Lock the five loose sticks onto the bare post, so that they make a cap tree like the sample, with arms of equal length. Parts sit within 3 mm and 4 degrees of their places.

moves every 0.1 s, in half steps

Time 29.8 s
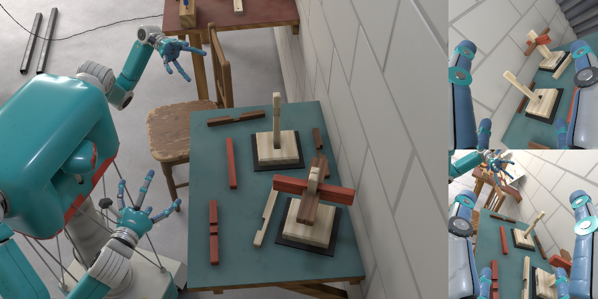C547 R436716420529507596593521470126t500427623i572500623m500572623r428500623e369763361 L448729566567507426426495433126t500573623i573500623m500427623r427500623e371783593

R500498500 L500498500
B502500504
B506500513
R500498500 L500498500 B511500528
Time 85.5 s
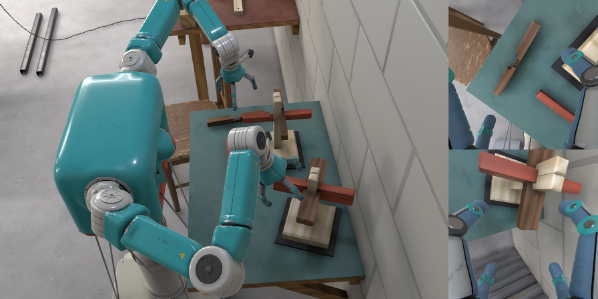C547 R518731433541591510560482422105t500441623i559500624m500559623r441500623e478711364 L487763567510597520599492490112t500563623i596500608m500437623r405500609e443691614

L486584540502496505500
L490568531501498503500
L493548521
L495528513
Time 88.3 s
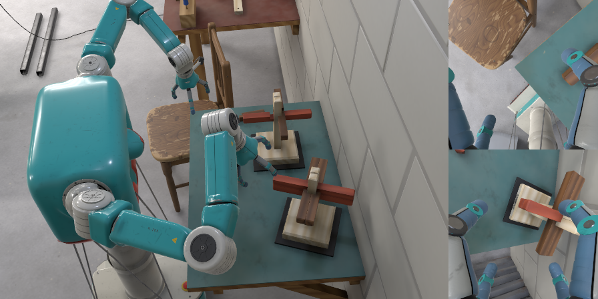C547 R502731452538591517573482434105t500441623i559500624m500559623r441500623e475711376 L444780585503598521599495510112t500563623i596500608m500437623r405500609e394698618

hold
hold
hold
L507498495 B500500500
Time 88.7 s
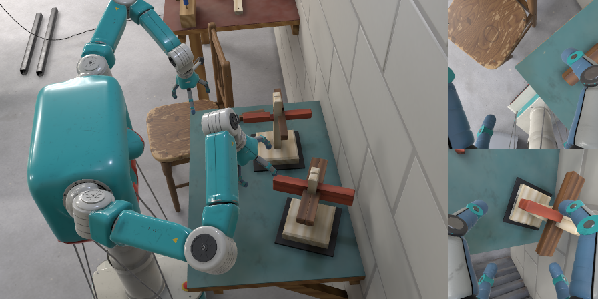C547 R502731452538591517573482434105t500441623i559500624m500559623r441500623e475711376 L444781585503598521599495510112t500563623i596500608m500437623r405500609e394698618

L518496487
L533496477
L547500466
L562506456
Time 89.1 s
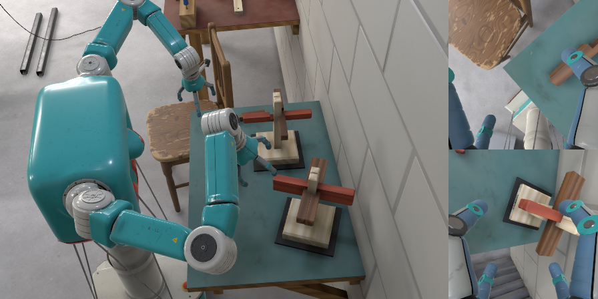C547 R502731452538591517573482434105t500441623i559500624m500559623r441500623e475711376 L451781580503598521599495510112t500563623i596500608m500437623r405500609e403699616

L567512450
L562524451
L555532461500498500500
L540534476e549520472
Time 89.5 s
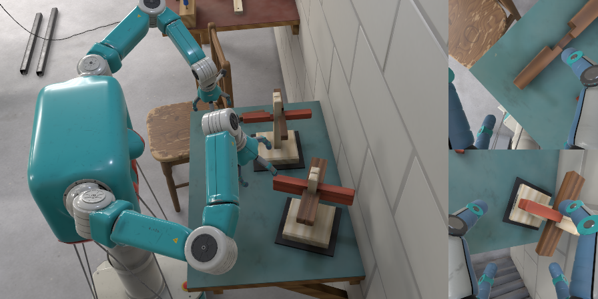C547 R502731452538591517573482434105t500441623i559500624m500559623r441500623e475711376 L465786570502598522599496510112t500563623i596500608m500437623r405500609e420704608

L523532487
L512522495
L503514499
L500506500
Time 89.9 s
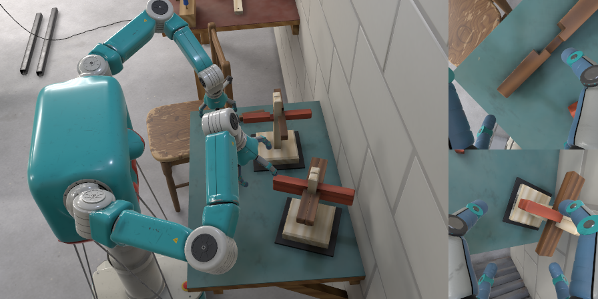C547 R502731452538591517573482434105t500441623i559500624m500559623r441500623e475711376 L469792569502598522599496511112t500563623i596500608m500437623r405500609e425707605

hold
hold
L497496501
hold
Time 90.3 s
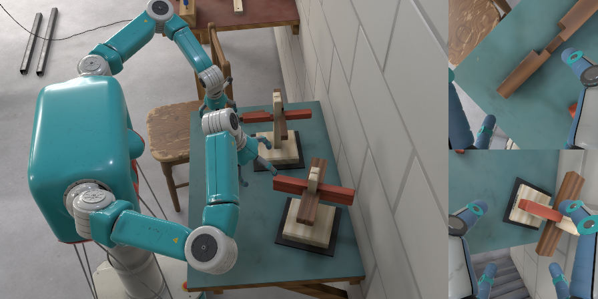C547 R502731452538591517573482434105t500441623i559500624m500559623r441500623e475711376 L469792569502598521599495511112t500563623i596500608m500437623r405500609e425707605

hold
L498504499
L497510501
L496518503
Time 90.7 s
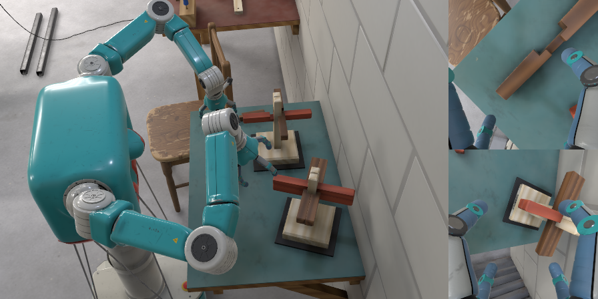C547 R502731452538591517573482434105t500441623i559500624m500559623r441500623e475711376 L469794569502598521599495511112t500563623i596500608m500437623r405500609e425708605

L498522504
L498520504
L498518504
L500518504
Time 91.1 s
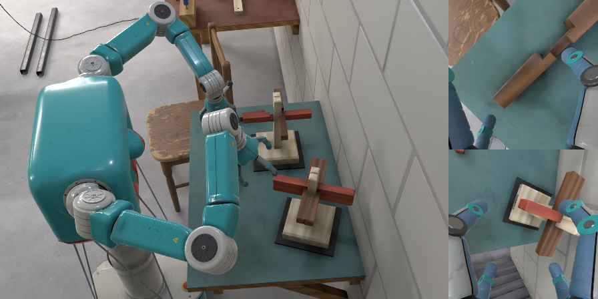C547 R502731452538591517573482434105t500441623i559500624m500559623r441500623e475711376 L468799570502598522599495511112t500563623i596500608m500437623r405500609e426711605

L500518504
L498516504
L498514504
L499510502
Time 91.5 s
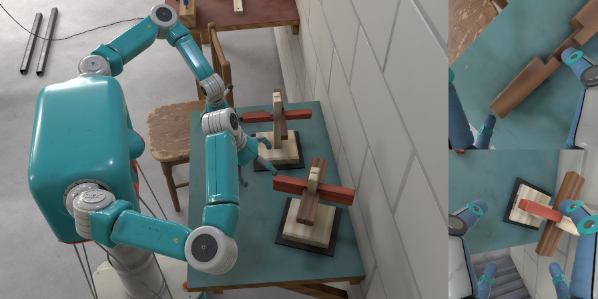C547 R502731452538591517573482434105t500441623i559500624m500559623r441500623e475711376 L469803571502598521599495511112t500563623i596500608m500437623r405500609e426713605

L499508502
hold
hold
hold
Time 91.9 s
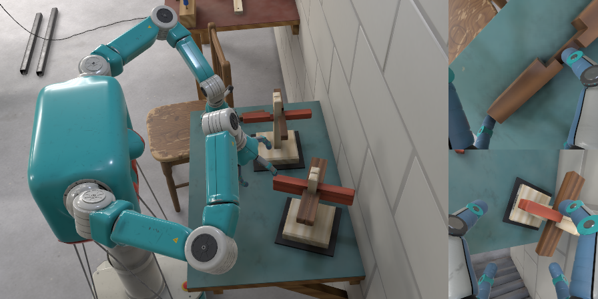C547 R502731452538591517573482434105t500441623i559500624m500559623r441500623e475711376 L469804571502598521599495511112t500563623i596500608m500437623r405500609e426714605

Lt500494500m500505500r499500499
hold
Lm500505500
Lm500505500
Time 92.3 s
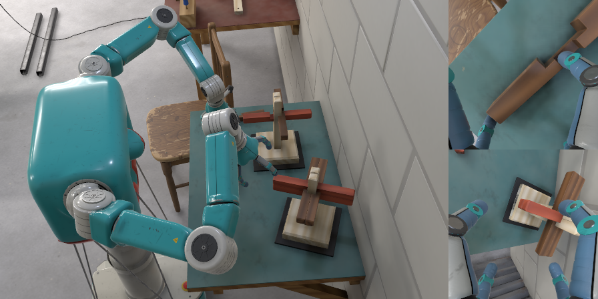C547 R502731452538591517573482434105t500441623i559500624m500559623r441500623e475711376 L469804571502598521599495511103t500558623i596500608m500442623r405500610e426714605

Lt500498500m500505500
Lt500503500m500505500
Lt500489501i499500501m500519500r500500499
Lt500474499i498500502m500538495r502500502
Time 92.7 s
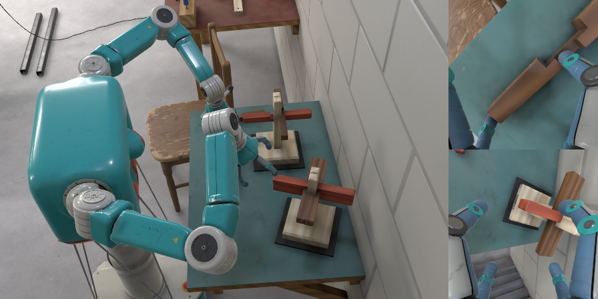C547 R502731452538591517573482434105t500441623i559500624m500559623r441500623e475711376 L469804571502598521599495511100t500559623i596500608m500445623r405500610e426714605

Lt500461494i496500504m500551486r505500504
Li495500504r506500504
Lt500460492i495500504m500552483r506500504
Li495500504r505500504
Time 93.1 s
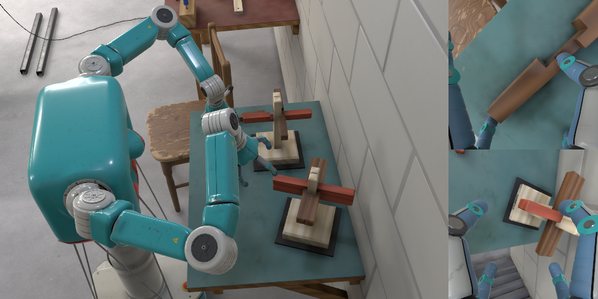C547 R502731452538591517573482434105t500441623i559500624m500559623r441500623e475711376 L469804571502598521599495511096t500556623i591500612m500447623r410500614e426714605

Li495500504r506500504
Li494500504
hold
Li494500504r506500504
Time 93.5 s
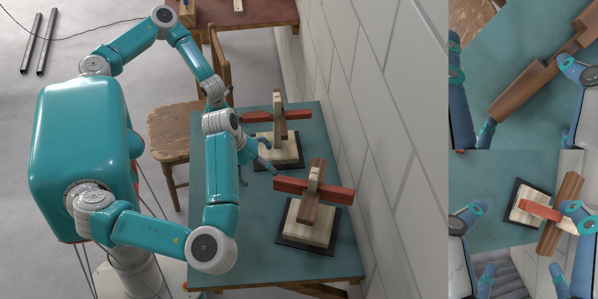C547 R502731452538591517573482434105t500441623i559500624m500559623r441500623e475711376 L469804571502598521599495511096t500556623i585500617m500446623r413500616e426714605

Li494500503
L499494502
L499488502i495500503
L498472499501504498500i495500502
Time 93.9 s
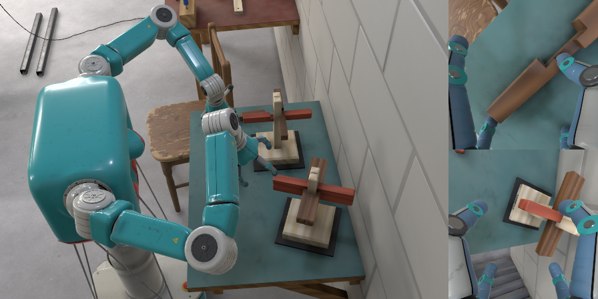C547 R502731452538591517573482434105t500441623i559500624m500559623r441500623e475711376 L469803571502598521599496511096t500556623i580500620m500446623r416500618e426713606

L497452496501512494500
L497430496500524491500e476454512
L497410496501538489500
L499396493503550486500
